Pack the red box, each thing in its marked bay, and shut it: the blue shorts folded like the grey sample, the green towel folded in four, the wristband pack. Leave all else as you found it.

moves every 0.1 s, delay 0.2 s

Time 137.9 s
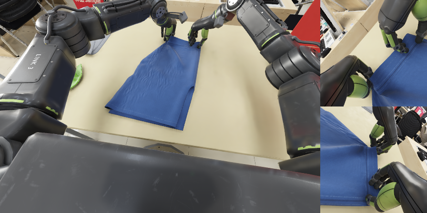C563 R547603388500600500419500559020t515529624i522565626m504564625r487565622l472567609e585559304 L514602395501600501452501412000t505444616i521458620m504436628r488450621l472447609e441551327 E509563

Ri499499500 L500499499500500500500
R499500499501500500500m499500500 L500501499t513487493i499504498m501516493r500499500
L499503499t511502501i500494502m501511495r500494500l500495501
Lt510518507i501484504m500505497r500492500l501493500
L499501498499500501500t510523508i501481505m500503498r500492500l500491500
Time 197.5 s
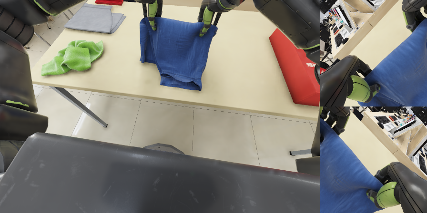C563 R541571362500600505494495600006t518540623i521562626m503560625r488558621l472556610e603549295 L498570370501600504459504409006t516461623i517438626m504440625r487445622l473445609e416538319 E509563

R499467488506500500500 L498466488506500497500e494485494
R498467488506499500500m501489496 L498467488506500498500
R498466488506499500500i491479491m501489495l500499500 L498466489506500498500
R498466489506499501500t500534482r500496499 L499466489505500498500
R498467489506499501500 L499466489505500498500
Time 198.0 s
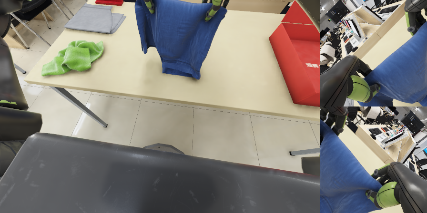C563 R540552356499598518493482598006t520539623i529559626m504560626r488558621l472555610e605543293 L496551364507598517460518410006t517461623i517438626m504440625r487445622l473445609e412531316 E509563

R499467489506500500500i494477490 L499466489505500497500
R499467489505500500500i495476490r500496499 L498466489505500497500
R499468490505500501500 L498469489505500498500
R500472492505500501500e500485496 L498473491505499498500e498487494
R500479493504500500500m501489495r501496499 L499478493
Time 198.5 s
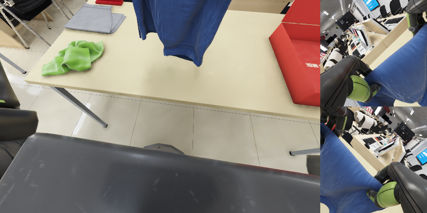C563 R539534351498596528492472596005t517540623i519562626m504559625r487556621l472554610e604535293 L496533359511596526461528413006t517460623i517438626m504440625r487445622l473445609e411525313 E509563

R501485495 L499484495502500499500
R501491497501500500500 L499490497
hold
R500498499r500496499
L500499499501500500500
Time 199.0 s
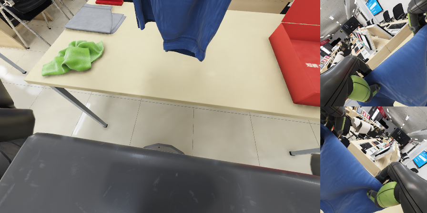C563 R538526349497594533492467594005t518540623i517562626m504559625r488555621l472554610e604529291 L495525357513594530461533414006t517460623i517438626m504440625r487445622l473445609e410520312 E509563

hold
Rr501496498
hold
hold
Rr500497499
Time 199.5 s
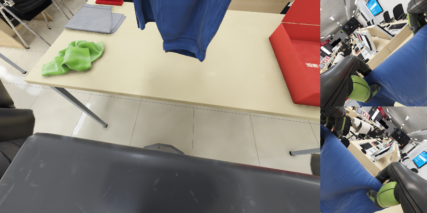C563 R538526349497594533492467594005t518540623i517562626m504559625r488554621l472554610e604529291 L496525357513594531461533414006t517460623i517438626m504440625r487445622l473445609e410520311 E509563

hold
hold
hold
hold
hold
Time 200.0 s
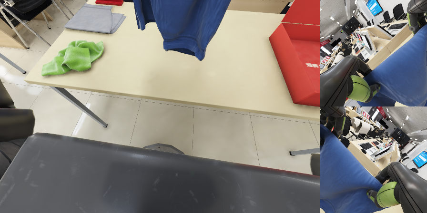C563 R538526349497594533492467594005t518540623i517562626m504559625r487554621l472554610e604529291 L496525357513594531461533414006t517460623i517438626m504440625r487445622l473445609e410520311 E509563

hold
hold
hold
hold
hold
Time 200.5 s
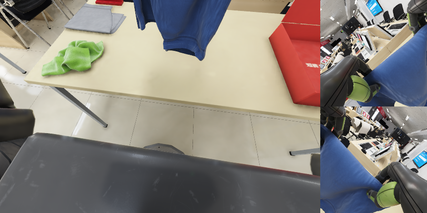C563 R538526349497594533492467594005t518540623i517562626m504559625r487554621l472554610e604529291 L496525357513594531461533414006t517460623i517438626m504440625r487445622l473445609e410520311 E509563

hold
hold
hold
hold
hold
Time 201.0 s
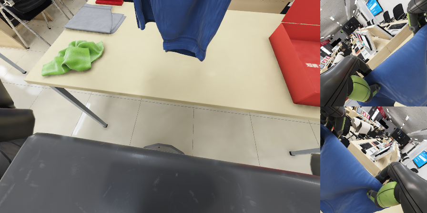C563 R538526349497594533492467594005t518540623i517562626m504559625r487554621l472554610e604529291 L496525357513594531461533414006t517460623i517438626m504440625r487445622l473445609e410520311 E509563

hold
hold
hold
hold
hold
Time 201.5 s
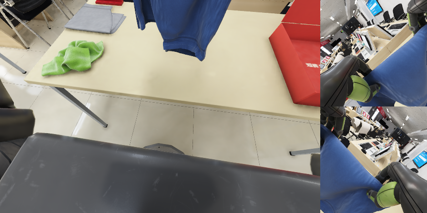C563 R538526349497594533492467594005t518540623i517562626m504559625r487554621l472554610e604529291 L496525357513594531461533414006t517460623i517438626m504440625r487445622l473445609e410520311 E509563

hold
hold
hold
hold
hold
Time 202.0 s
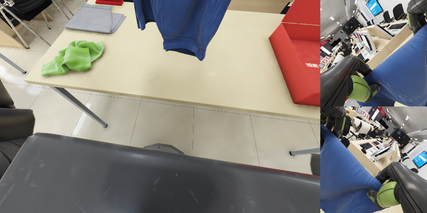C563 R538526349497594533492467594005t518540623i517562626m504559625r487554621l472554610e604529291 L496525357513594531461533414006t517460623i517438626m504440625r487445622l473445609e410520311 E509563

hold
hold
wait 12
B500497500
B500492500
R502499498 B500485500
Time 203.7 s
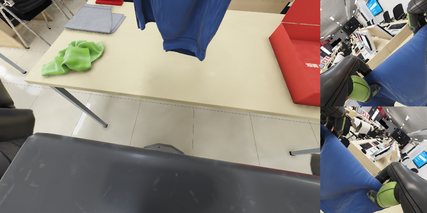C563 R538526349497594533492467594005t518540623i517562626m504559625r487554621l472554610e604529291 L496525357513594531461533414006t517460623i517438626m504440625r487445622l473445609e410520311 E509563

B501479500
L503498498 B501473501
B501467501
B501461501
B501456500
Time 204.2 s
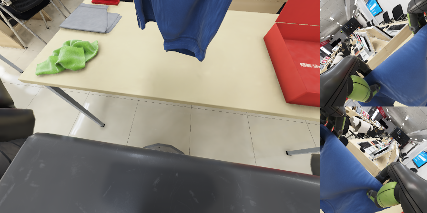C563 R539526349498594533492467594005t518540623i517562626m504559625r487554621l472554610e606529291 L496525357513594531461533414006t517460623i517438626m504440625r487445622l473445609e413520311 E509563

B501452500
B502447501
B502443501
B502439501
B502436501
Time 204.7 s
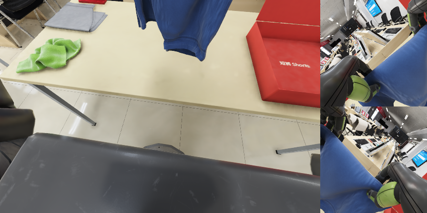C563 R539526349497594533492467594005t518540623i517562626m504559625r487554621l472554610e604529291 L496525357513594531461533414006t517460623i517438626m504440625r487445622l473445609e411520312 E509563

B502434501
B501432500
B502430501
B502429501
B502429501
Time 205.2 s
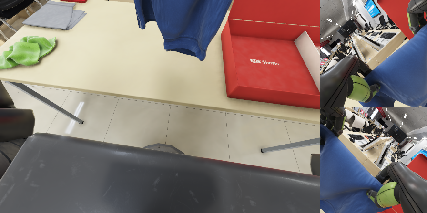C563 R538526349497594533492467594005t518540623i517562626m504559625r487554621l472554610e604529291 L495525357513594531461533414006t517460623i517438626m504440625r487445622l473445609e410520311 E509563

B502429501
B502429501
B502431501
B502433501
B502435501
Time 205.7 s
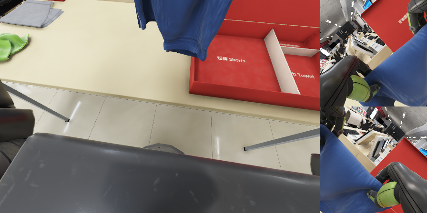C563 R538526349497594533492467594005t518540623i517562626m504559625r487554621l472554610e604529291 L495525357513594531461533414006t517460623i517438626m504440625r487445622l473445609e410520311 E509563

B502438501
B502442501
B501446501
B501450500
B501454500
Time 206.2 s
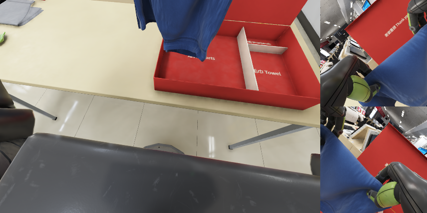C563 R538526349497594533492467594005t518540623i517562626m504559625r487554621l472554610e603529291 L495525357513594531461533414006t517460623i517438626m504440625r487445622l473445609e410520312 E509563

B501460500
B501465501
B501471501
B501477501
B500483500
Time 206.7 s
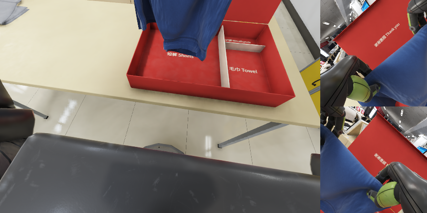C563 R538526349497594533492467594005t518540623i517562626m504559625r487554621l472554610e603529292 L495525357513594531461533414006t517460623i517438626m504440625r487445622l473445609e410520312 E509563

B500489500
hold
hold
hold
L499499499
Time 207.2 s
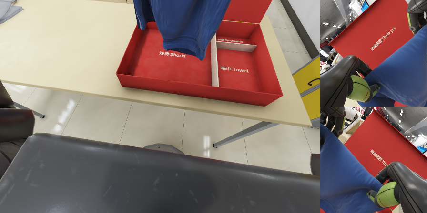C563 R538526349497594533492467594005t518540623i517562626m504559625r487554621l472554610e603529292 L495525357513594531461533414006t517460623i517438626m504440625r487445622l473445609e409520312 E509563

hold
hold
hold
hold
hold
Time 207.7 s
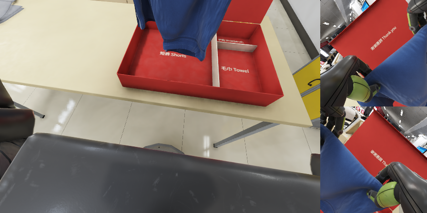C563 R538526349497594533492467594005t518540623i517562626m504559625r487554621l472554610e604529291 L496525357513594531461533414006t517460623i517438626m504440625r487445622l473445609e410520311 E509563

hold
hold
hold
hold
hold
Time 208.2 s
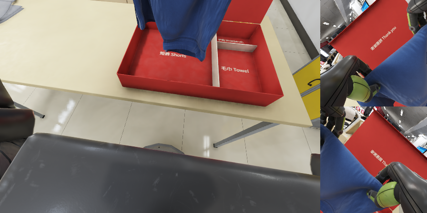C563 R538526349497594533492467594005t518540623i517562626m504559625r487554621l472554610e604529291 L496525357513594531461533414006t517460623i517438626m504440625r487445622l473445609e410520311 E509563

hold
hold
hold
hold
hold
